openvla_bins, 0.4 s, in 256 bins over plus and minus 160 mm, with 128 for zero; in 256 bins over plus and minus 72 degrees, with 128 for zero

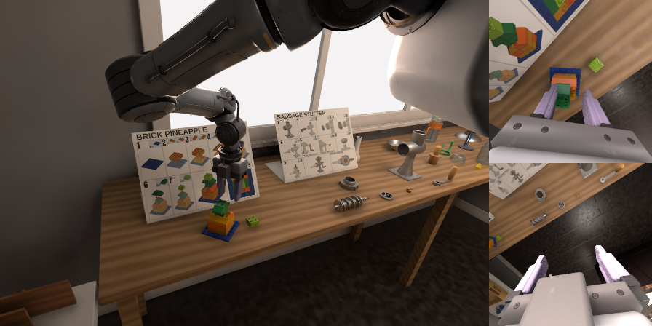R 659 -292 742, -5 89 46, 99 0 10, 94. L -47 95 827, -5 89 46, 88 25 -40, 47. Base. Camera 595, 5 -89 -46

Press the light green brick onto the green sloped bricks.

128 128 128 128 128 128 255 171 155 151 126 163 146 128 128 128 128
